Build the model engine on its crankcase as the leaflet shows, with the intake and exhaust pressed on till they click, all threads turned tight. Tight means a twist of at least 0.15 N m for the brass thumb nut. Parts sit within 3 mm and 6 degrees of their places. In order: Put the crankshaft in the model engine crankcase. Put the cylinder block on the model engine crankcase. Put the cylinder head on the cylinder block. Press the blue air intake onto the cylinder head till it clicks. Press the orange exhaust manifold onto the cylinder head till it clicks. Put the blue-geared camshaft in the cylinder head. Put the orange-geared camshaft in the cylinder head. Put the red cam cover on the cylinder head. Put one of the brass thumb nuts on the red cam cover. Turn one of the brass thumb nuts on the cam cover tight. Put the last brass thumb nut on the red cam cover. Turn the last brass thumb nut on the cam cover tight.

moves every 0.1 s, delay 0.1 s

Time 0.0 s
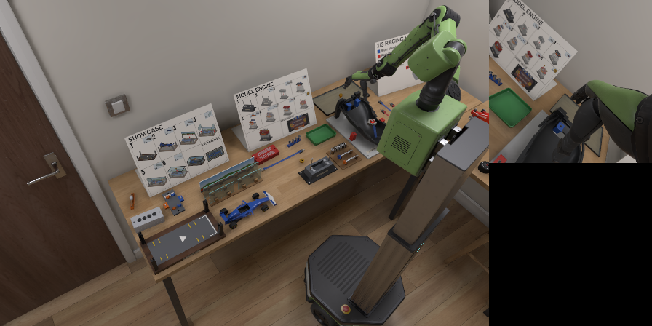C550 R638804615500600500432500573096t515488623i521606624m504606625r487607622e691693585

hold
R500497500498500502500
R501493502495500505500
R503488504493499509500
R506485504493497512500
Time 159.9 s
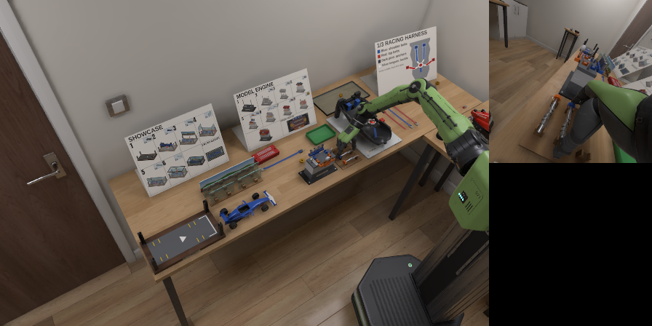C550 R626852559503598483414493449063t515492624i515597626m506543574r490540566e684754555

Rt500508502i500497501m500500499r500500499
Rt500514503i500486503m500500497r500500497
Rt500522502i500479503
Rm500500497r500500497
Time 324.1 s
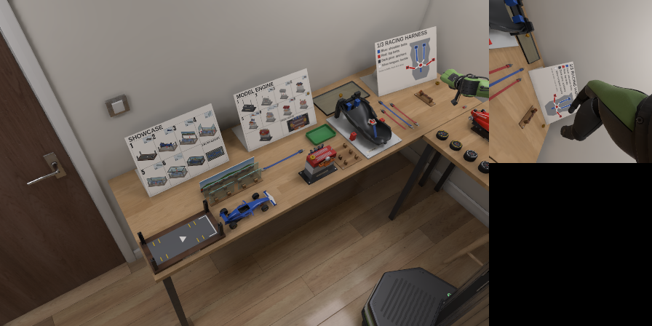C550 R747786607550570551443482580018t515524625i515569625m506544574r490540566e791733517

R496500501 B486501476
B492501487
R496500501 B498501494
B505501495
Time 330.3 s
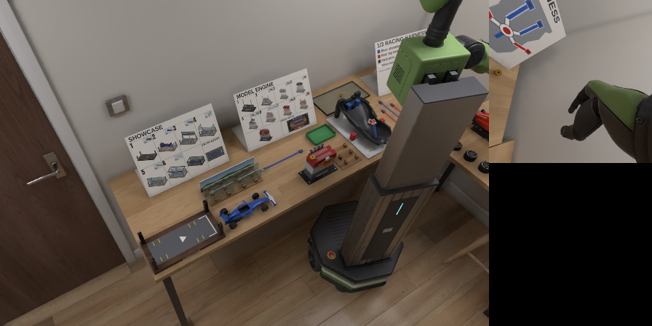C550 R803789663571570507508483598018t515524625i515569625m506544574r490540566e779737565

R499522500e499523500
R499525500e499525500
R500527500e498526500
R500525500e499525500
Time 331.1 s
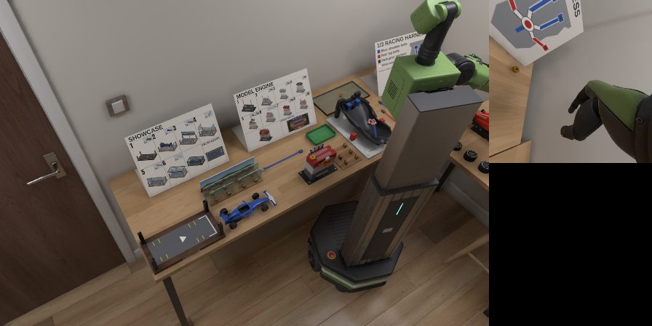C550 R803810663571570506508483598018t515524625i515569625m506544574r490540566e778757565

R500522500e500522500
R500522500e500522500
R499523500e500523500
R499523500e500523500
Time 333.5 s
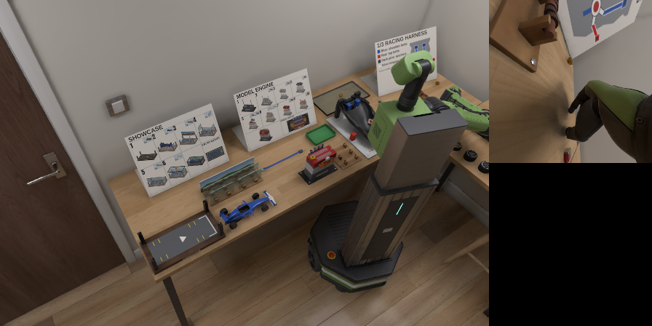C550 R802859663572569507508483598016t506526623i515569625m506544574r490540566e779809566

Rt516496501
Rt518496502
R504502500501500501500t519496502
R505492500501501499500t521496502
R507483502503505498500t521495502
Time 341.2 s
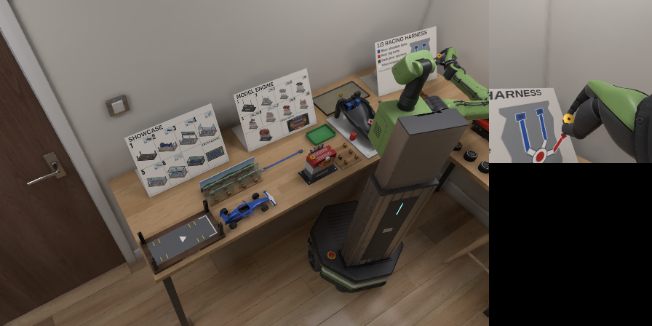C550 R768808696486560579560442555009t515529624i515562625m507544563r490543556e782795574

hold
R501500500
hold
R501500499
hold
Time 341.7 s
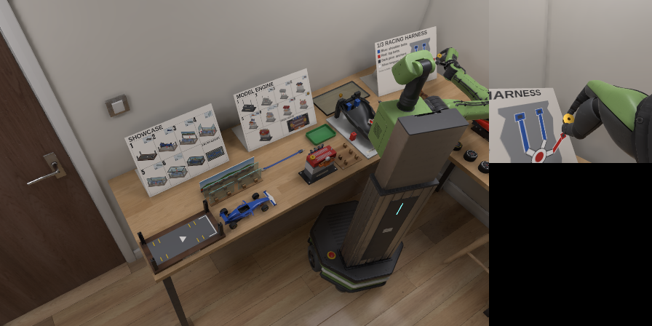C550 R769808696486560579560442555009t515529624i515562625m507544563r490543556e782795574

hold
R493501500500498500500
R483502498500495500500
R465504493499489500500
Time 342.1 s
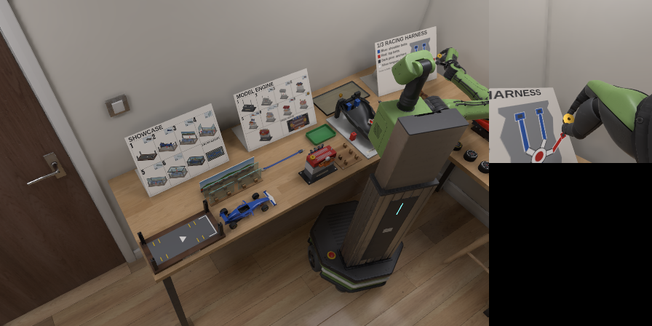C550 R768808696486561578559442556009t515529624i515562625m507544563r490543556e782795574

R454507488497484501500
R468505491498488501500
R488502496
hold
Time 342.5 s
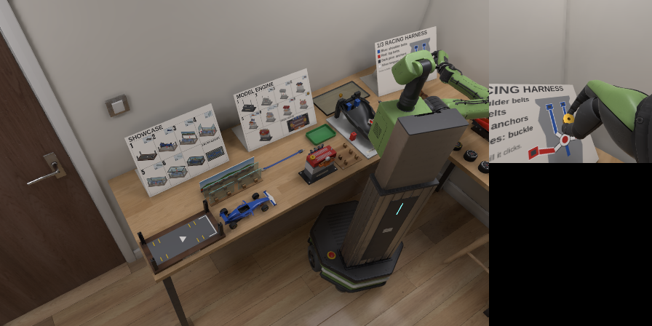C550 R752811692472562573549444567009t515529624i515562625m507544563r490543556e783791573

R501500500
hold
B495500503
B487500509
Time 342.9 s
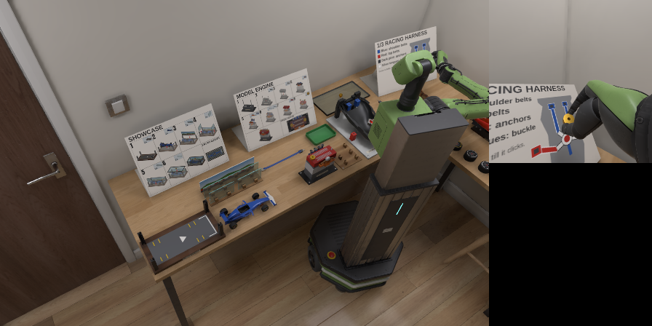C550 R752811692471562573549444567009t515529624i515562625m507544563r490543556e783791573

B478500517
B470499523
R499499498 B461499529
B454499534
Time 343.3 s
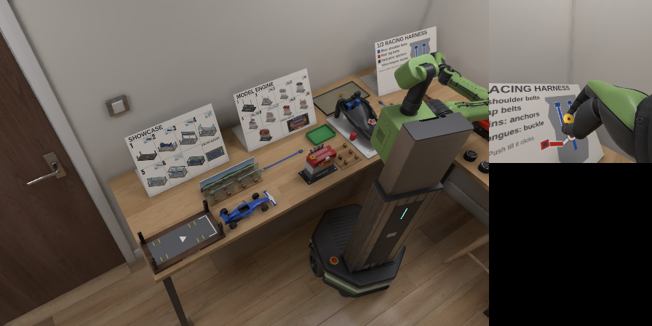C550 R746811688468562571545444569009t515529624i515562625m507544563r490543556e782791570

B447498539
B441498544
B437497547
R500499499 B434497550
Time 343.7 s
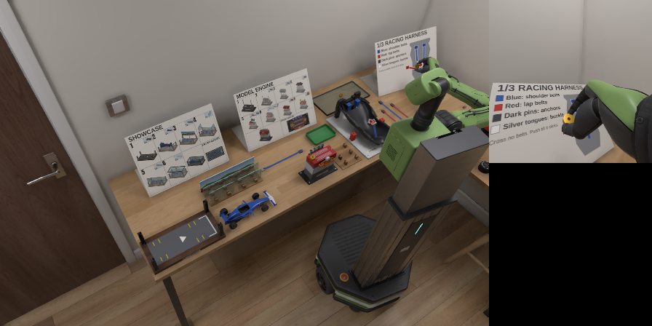C550 R732811674460562567537444574009t515529624i515562625m507544563r490543556e782791562

B432497551
B431497551
B431496553
B432497551
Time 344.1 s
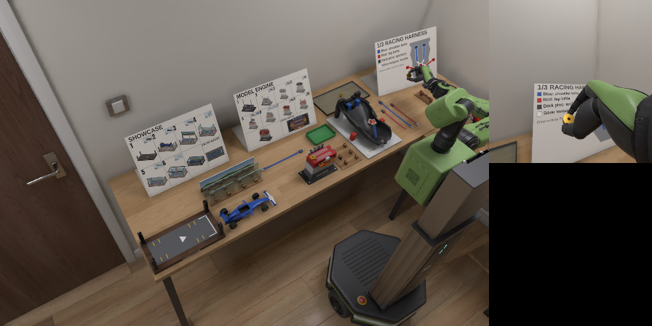C550 R716811655450562560525444579009t515529624i515562625m507544563r490543556e783792551

B435497547
B439497545
B444497542
B450498536
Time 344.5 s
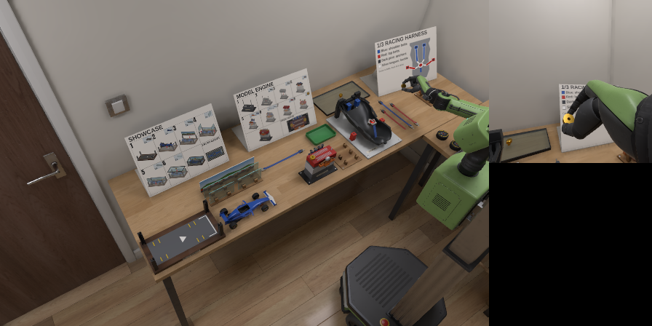C550 R704811633441562552513444582009t515529624i515562625m507544563r490543556e786792541

B457498531
R500500501 B465499526
B473499519
B482499513
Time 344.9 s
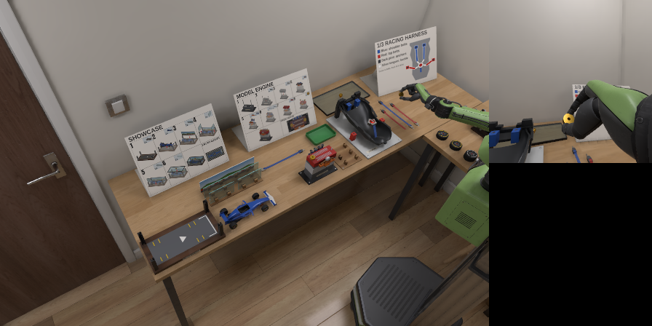C550 R698811619437562546505444583009t515529624i515562625m507544563r490543556e789792535

R500501501 B491499507
B498499505
B502499511
B503499522
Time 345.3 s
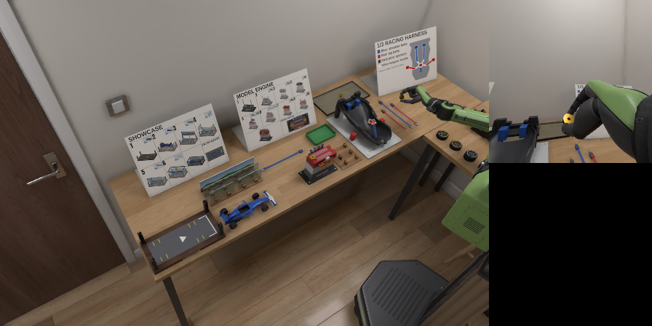C550 R697811614435562544503444583009t515529624i515562625m507544563r490543556e790791533

B504499533
R499500499 B505500542
R499500499 B507500551
B508500558
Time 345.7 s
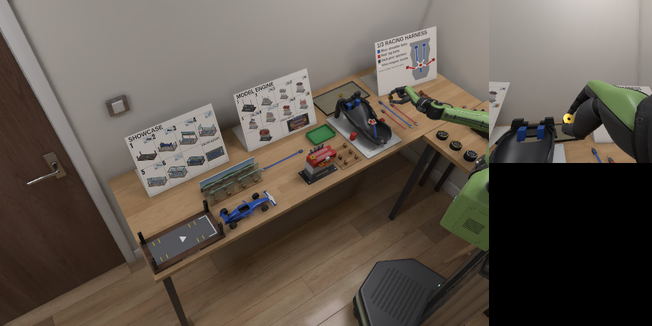C550 R680811613432562538495444583009t515529624i515562625m507544563r490543556e779791540

B509500564
R499500499 B509500570
B510500576
R499499499 B511500579
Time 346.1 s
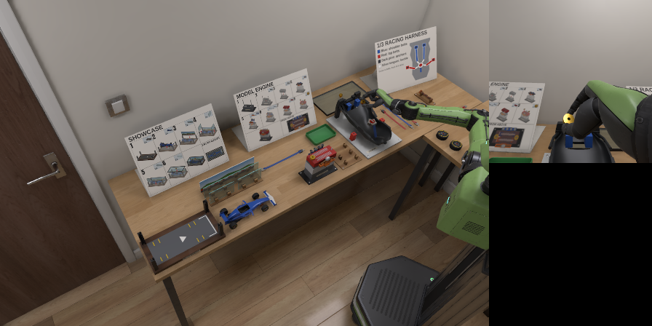C550 R643811604426562525480444580009t515529624i515562625m507544563r490543556e754792551

B511500582
B511500584
B512500583
B512500582
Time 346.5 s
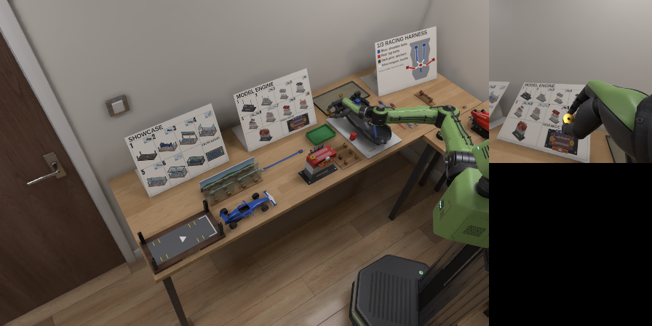C550 R599811583422562507462444574009t515529624i515562625m507544563r490543556e720792558

B511500580
B510500575
B509500569
B508500562
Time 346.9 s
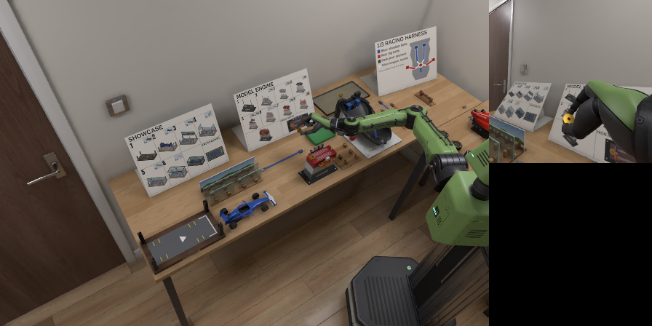C550 R563811554422562489446444563009t515529624i515562625m507544563r490543556e686792557

B508500554
B507500545
R500500501 B505500536
B504500526
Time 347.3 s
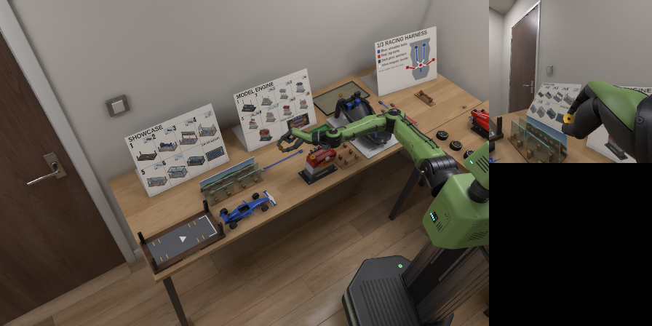C550 R542811528425562477437444553009t515529624i515562625m507544563r490543556e663792551

Rt500512497i502489497m500501500r500501500 B503500515
R501499501t500508498i501493498
Rm500500501r500500501
Rm500499502r500499502
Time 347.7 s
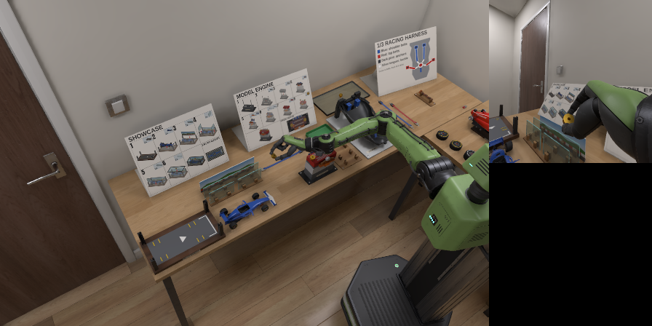C550 R535811519427562472434444550010t515529624i515563626m507545563r490543555e655791548

Ri501492498
hold
Ri501491498
hold
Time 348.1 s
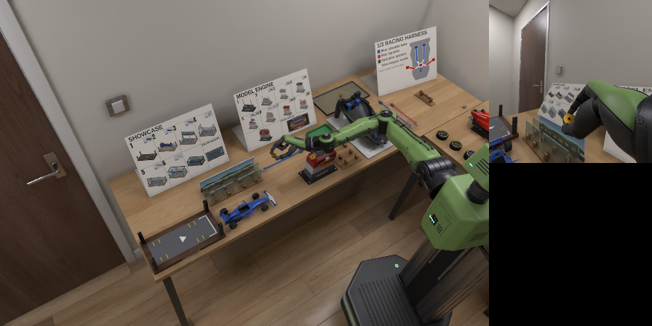C550 R536811520427562473434444550010t515529624i515563626m507544564r490542557e655791549

Rt500509498
Ri502490497m500501500r500500499
R500500500m500501499
Rt501510498r500501499
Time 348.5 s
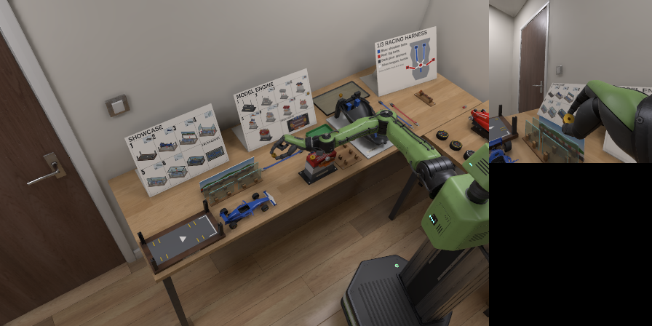C550 R536811520427562473434444550010t515529624i515563626m507544564r490542557e655791549

Ri501490497
Rt501511497
hold
Rt501512497m500500499
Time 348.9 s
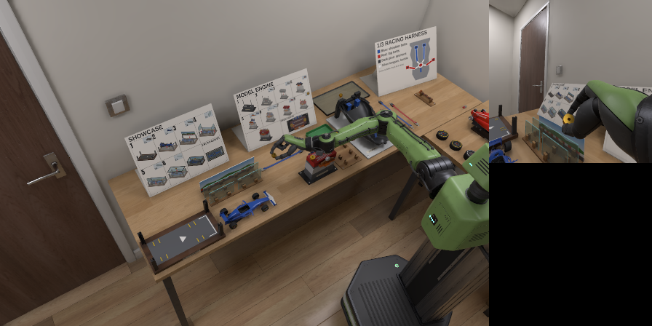C550 R536811520427562473434444550010t515529625i515562626m507545563r490543556e656791549

R502501496499499499500i502489497
R509509484497497496500
R517517472496495493500
R521521467494494491500t502512497i502488497
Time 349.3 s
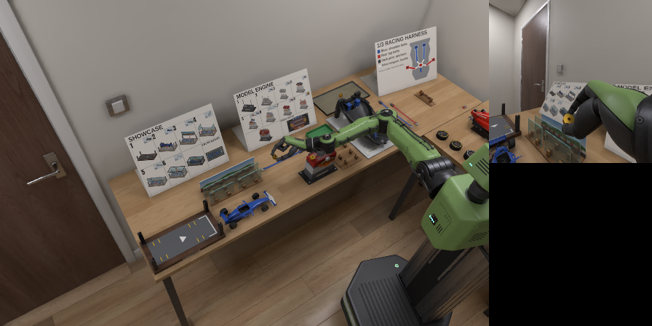C550 R537813517429564470431447550010t515529624i516563626m507545562r490543556e656789549

R521522468494494491500t502514496i502487496
R519519474495495492500t502515496i502485495
R515514481496496493500t502516496i502484495
R508507489r500500499
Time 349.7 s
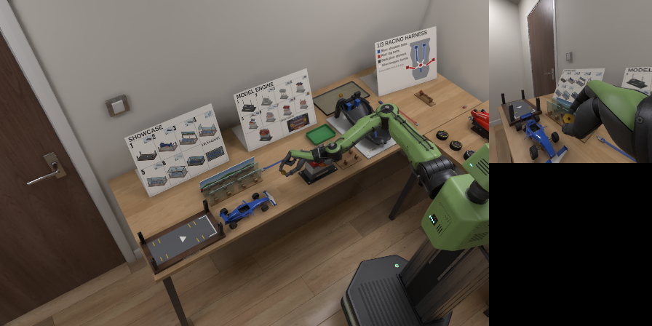C550 R546821505439568460423458548010t515529624i516563626m507545562r490543556e655782550

Ri502485495
hold
hold
Rt500513496i502487496
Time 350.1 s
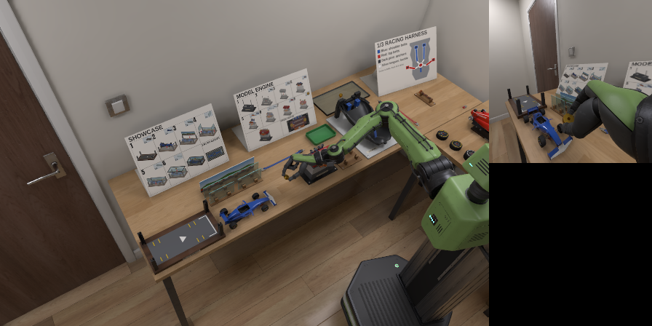C550 R549824501443570457420463547009t516529625i515562626m507545562r490543555e655780550

Rt500509498i502491498
Rt499507498i501493498m500500501r500500501
Rt500508498m500500502r500499502
hold
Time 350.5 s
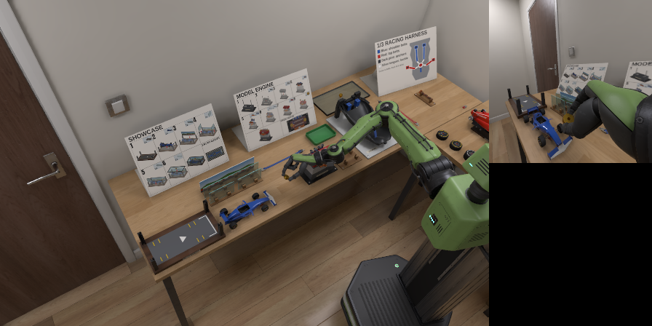C550 R549824501443570457420463547010t516529625i516563626m507545562r490543555e655780550

Ri501492498
hold
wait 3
R500499499
R500497499
